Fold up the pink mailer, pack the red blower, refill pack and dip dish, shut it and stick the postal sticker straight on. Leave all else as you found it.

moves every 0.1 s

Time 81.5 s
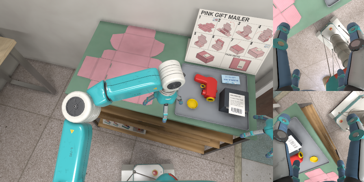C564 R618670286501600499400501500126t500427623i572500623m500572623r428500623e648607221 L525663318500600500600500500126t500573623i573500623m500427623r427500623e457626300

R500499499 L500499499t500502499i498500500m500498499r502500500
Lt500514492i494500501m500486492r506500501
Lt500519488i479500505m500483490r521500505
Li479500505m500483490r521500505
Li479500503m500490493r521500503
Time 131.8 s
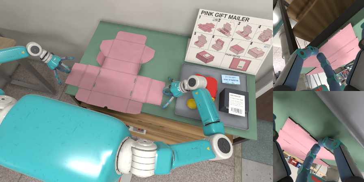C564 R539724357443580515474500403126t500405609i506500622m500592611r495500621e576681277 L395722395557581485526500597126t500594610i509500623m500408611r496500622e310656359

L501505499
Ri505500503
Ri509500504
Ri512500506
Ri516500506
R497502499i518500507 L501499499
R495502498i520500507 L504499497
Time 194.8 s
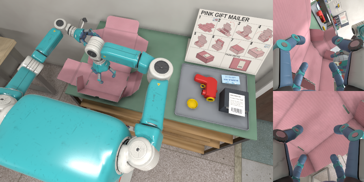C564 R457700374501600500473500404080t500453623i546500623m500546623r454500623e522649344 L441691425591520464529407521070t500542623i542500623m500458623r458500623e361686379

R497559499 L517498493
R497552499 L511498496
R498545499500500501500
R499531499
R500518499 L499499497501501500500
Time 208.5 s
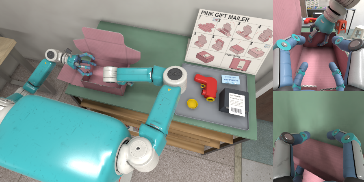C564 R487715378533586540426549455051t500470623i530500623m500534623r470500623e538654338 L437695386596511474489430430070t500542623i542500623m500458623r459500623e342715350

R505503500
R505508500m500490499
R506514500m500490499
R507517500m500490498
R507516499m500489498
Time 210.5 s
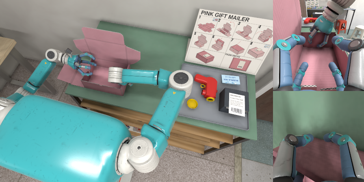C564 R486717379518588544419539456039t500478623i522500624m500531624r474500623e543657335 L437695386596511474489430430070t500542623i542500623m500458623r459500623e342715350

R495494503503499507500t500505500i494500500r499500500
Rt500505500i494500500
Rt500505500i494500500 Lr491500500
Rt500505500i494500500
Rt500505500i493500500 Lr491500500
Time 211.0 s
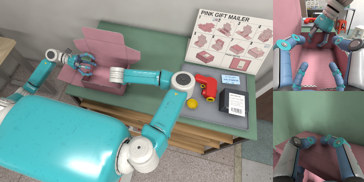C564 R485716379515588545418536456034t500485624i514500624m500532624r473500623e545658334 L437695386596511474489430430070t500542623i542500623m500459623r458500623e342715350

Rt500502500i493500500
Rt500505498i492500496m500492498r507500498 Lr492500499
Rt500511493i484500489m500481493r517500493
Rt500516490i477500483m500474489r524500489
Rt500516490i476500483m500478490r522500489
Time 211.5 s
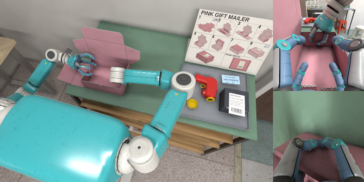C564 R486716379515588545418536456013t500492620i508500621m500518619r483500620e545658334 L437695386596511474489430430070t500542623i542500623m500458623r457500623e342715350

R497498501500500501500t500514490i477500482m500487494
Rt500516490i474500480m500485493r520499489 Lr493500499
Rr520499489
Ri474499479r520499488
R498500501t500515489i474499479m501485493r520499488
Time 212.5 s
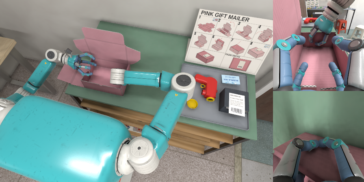C564 R486717379515587547418537457012t500492620i508500621m500518619r483500620e545659334 L437695386596511474489430429071t500542623i542500623m500458623r459500623e342715350

hold
hold
R498509500497499499500i475500481m500482490r521500488 L500510501497500499500
R499501500t500509494i483500488m500486494r516500492 L500508502496500499500
R499500500497500499500t500497500i499500498m500495501r505500500
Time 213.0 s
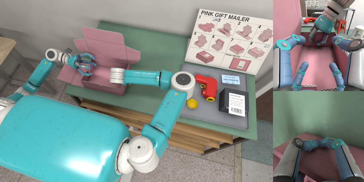C564 R486717379515588545418537456013t500492620i508500621m500518619r484500620e545658334 L437695386596511473489429431069t500542623i542500623m500460623r457500623e342715350

Rt500488503i511500502m500502504r497500503
R499504500t500487503i514500502m500503503r495500503 Lr494500500
R500507500t500488503i514500503m500504503r495500503 Lm500493499
R501505500t500495501i508500502m500503502 Lr495500500
Rt500499500i502500500
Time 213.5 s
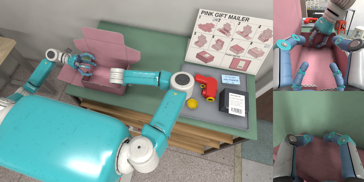C564 R486719379516588544418537456031t500478623i522500623m500522624r479500624e545659334 L437695386596511473489429430069t500542623i542500623m500460623r456500623e342715350

Rt500502500i499500500r500500499 Lm500492499r497500500
hold
Rt500501500
Rm500499499 Lm500491499r498500499
Rt500505500i496500500m500497499r503500501
Ri495500500r504500501 Lr498500499
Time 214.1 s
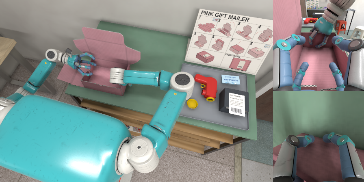C564 R486719379515588544418536456027t500482623i520500623m500522624r480500623e545659334 L437695386596511474489429430069t500542623i542500623m500460623r458500623e342715350

Rt500505500i495500500m500498499r504500500 Lm500490500r498500500
Rt500505500i494500500r501500500
Rt500505500i494500500
Rt500505500i494500500
Rt500506500i494500500 Lm500491499
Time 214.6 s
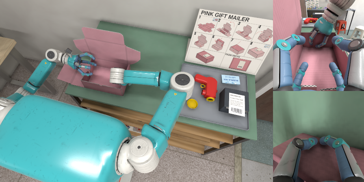C564 R486719379515588544418536456020t500488624i512500624m500521624r481500624e545659334 L437695386596511474489429430070t500542623i542500623m500458624r458500623e342715349

Rt500501499i494500499
Ri493500499r501500499 Lr498500500
Rt500506497i494500496m500493497r508500497
Rt500513494i485500491m500484493r517500492
Rt500518490i477500483m500476487r525500486 Lr499500500
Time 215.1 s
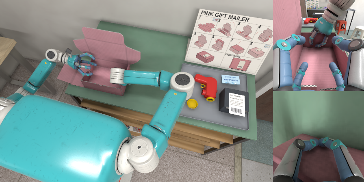C564 R486719379516588544418537456013t500492623i508500623m500518622r483500623e545659334 L437695386596511474489429430070t500542623i542500623m500458623r457500623e342715349

Rt500518489i476500482m500476486r525500485
Rt500514491i480500486m500481489r521500488
Rt500512492i483500488m500483491r518500490
Rt500512493i484500489m500484492r517500491
hold
Ri482500489m500483492r518500490
Ri483500489m500484492r517500491 Lm500491498r499500499
hold
Lr499500500
R499500501 Lr499500500
R499504501 Lm500490499
R499508501t500513492i481500487m500482490r519500489 Lr499500500
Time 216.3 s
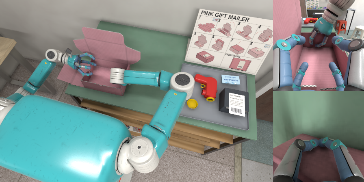C564 R486719379516588544418537456012t500492623i508500623m500517622r484500623e545659334 L437695386596511474489430430070t500542623i542500623m500459623r459500623e342715349

R499512501t500515491i479499485m500480489r522499487 Lm500490500
R499515501t500517489i477500483m500477487r524500485
R499516501 Lm500490500r498500500
hold
Lm500492499
Lr497500500
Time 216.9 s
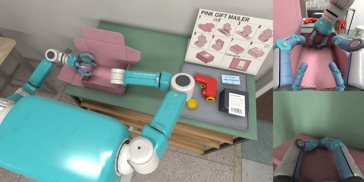C564 R486719379515588545418536456012t500492622i507500622m500517622r484500622e545660334 L437695386596511474488430429072t500542623i542500623m500457623r459500623e342715349

R500500502500500500500 Lm500493499
hold
hold
L500508501m500492499
R500499501500500500500
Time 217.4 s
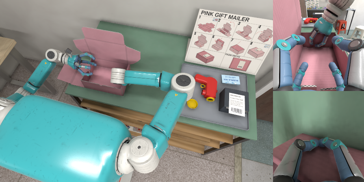C564 R486719379514588545418536455012t500492622i507500622m500517622r484500622e545660334 L437695386596511474489430430070t500542623i542500623m500458623r459500623e342715349

hold
hold
hold
Rt500516490i478500484m500478487r523500486
R499505501t500508496i489500494m500489495r512500495
R499513500500501498500t500499500i500500501m500500501r500500501
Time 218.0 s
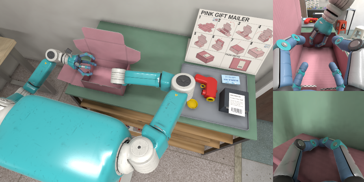C564 R486719379514588545418536455012t500492623i508500622m500517622r484500622e546660334 L437695386596511474489430430071t500542623i542500623m500458623r458500623e342715349

R499515500500501498500t500498500i502500500m500502500r498500500
R499515500t500497500i503500500m500503500r497500500
Rt500497499i504500499m500504499r497500499 Lr497500500
Rt500492500i510500500m500507501r494500500
Rt500490500i511500500m500507501
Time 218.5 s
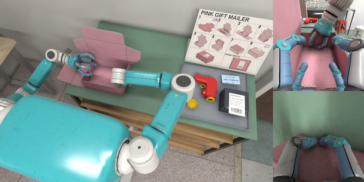C564 R486720379513589543418534454025t500485622i514500622m500523622r479500623e546661333 L437695386596511474489430430071t500542623i542500623m500458623r458500623e342715349

Rt500493500i508500500m500507501
Rt500497501i503500501m500505501
Rm500504501r501500501
Rr501500500 Lm500493499
Rt500501500
Rm500501500
Rr502500500
Rm500501500
Rm500499500
R500512501 Lm500493500
R500513501r502500499
Rm500499500 Lr498500500
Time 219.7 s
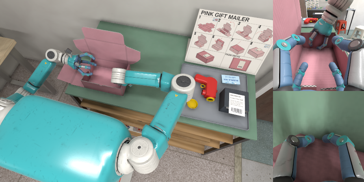C564 R486720379512589543418534454034t500480623i520500623m500528623r477500624e546661333 L437695386596511474489430430071t500542623i542500623m500458623r458500623e342715349

Rm500498500
hold
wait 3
R501505501502502496500t500494500i507500500m500506500r495500500 L500507501m500494499
R501498501502502494500t500489500i511500500m500512500r489500500 L500507500499500499500
R502492501502502492500m500513499r487500499
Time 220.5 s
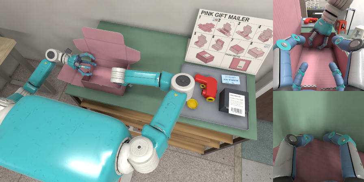C564 R486720379515589542419535454043t500475623i524500623m500531623r473500623e545660334 L437695386596511474489430429071t500542623i542500623m500458623r459500623e342715349

R502487500501501490500i506500500m500511499 Lm500495499
R503490500500501489500r499500500 L500506501
R504495500499501490500r504500501
R504498499498501492500 Lm500495500
R503499499498500494500m500498500r503500500 Lr497500499
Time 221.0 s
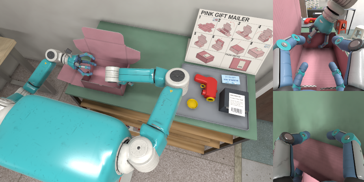C564 R488716379529586541425547454060t500469623i530500623m500543623r467500623e539656338 L437695386596511474489430429070t500542623i542500623m500458623r459500623e342715349

R502500500499500496500m500496500
R501500500m500495500r503500499
Rm500495501 Lr496500500
Rm500494501
R500501500m500494500r503500500
R501506500m500494500 Lr496500500
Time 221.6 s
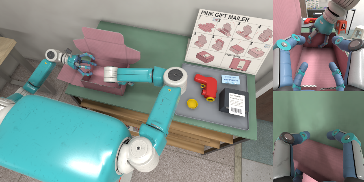C564 R488716378533585540427550454057t500469623i530500623m500540623r469500623e538656338 L437695386596511474489430429071t500542623i542500623m500458623r459500623e342715349

R501511500m500494499r503500500
R502514500
R502516500m500495500
R503517500m500496500 Lr496500500
R503517500 Lm500496500
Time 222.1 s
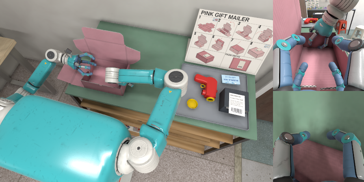C564 R487719378529587540426547452052t500469623i530500623m500534622r471500623e539658338 L437695386596511474488430429071t500542623i542500623m500458623r459500623e342715349

R503518501m500499501
R503519501r499500500
Rm500501502 Lm500497500
Rm500502503 Lr495500499
Rm500503503
Rm500505503 Lm500498500
R504517501503503494500m500506503
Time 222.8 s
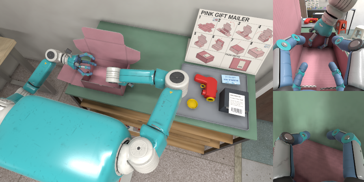C564 R487720378527588539425545451050t500469623i530500623m500533622r470500623e540659337 L437695386596511474488430429072t500542623i542500623m500457623r459500623e342715349

R504512502506502493500m500507503e493502504
R504507504509501492500 Lm500499500
R504505505511501492500m500508504 Lr494500500
R504506505510500494500
R503510504507500495500
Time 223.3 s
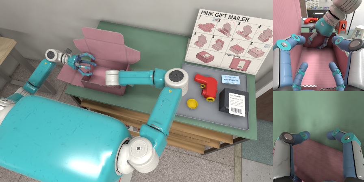C564 R488718379530583547428552454055t500469623i530500623m500537623r470500623e540657337 L437695386596511474489430429071t500542623i542500623m500458623r459500623e342715349

R503514504m500505502 Lr494500499
R503515503504502496500
Lm500499499
hold
hold
R503509504505502495500
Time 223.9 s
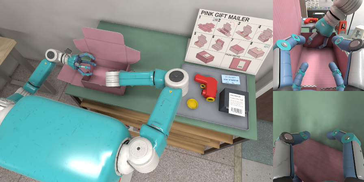C564 R488718380530582549428553455054t500469623i530500623m500537623r470500623e540657337 L437695386596511474489430429070t500542623i542500623m500459623r459500623e342715349

R503504505508501495500
R502499506510501495500m500505501 Lm500497500
R502496506510500495500
R501494506511499495500m500501500 Lr493500500
R500493506511499496500
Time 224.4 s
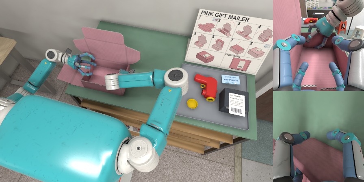C564 R489716381532575558431561460060t500469623i530500623m500543625r470500623e539656338 L437695386596511474489430430069t500542623i542500623m500459623r458500623e342715349

R500499504508499497500m500496499
R500506503m500495499 Lm500496500
R500510501m500495499 Lm500496501
R501513501m500495499 Lr495500499
R501513502m500495499
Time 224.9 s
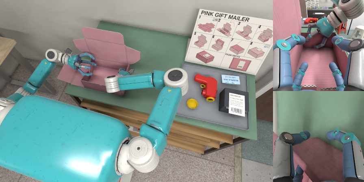C564 R488715383532570564433564463057t500469623i530500623m500540624r470500623e539657338 L437695386596511474489430430071t500542623i542500623m500458624r457500623e342715349

Rm500495499
R501511502m500495499
hold
Lm500498499
R502512502504502495500
R503514502504502494500 Lm500498499
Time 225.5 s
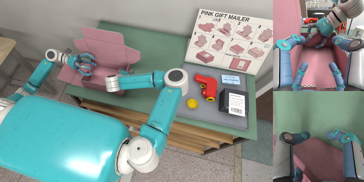C564 R488716382532571562433564462055t500469623i530500623m500538623r470500623e539657338 L437695386596511474489430430071t500542623i542500623m500458623r458500623e342715349

R503515502505501495500
R503516503 Lm500498500
R503517502505502495500m500495500
hold
hold
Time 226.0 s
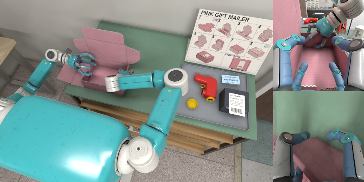C564 R488716382532572562434564460055t500469623i530500623m500537623r470500623e539657338 L437695386596511474488430430071t500542623i542500623m500458623r459500623e342715350

R503508501504503497500e491503504
R502501500501504498500m500496499e495499503 L501505500
R502499501m500496499 L500503500r494500500
L500500500
R501500500
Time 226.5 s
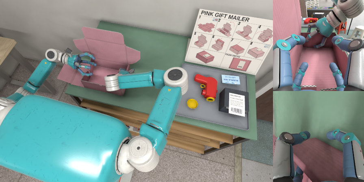C564 R489715382533572561433563462056t500469623i530500623m500539623r470500623e539656338 L437695386596511474489430430071t500542623i542500623m500458623r456500623e342715350

hold
Rm500493499 Lr498500500
Lr499500500
Rm500492499 L500500500
Rm500491498 L500499500r500500499
R501501500 L501497500r501500500
Lm500500499r502500500
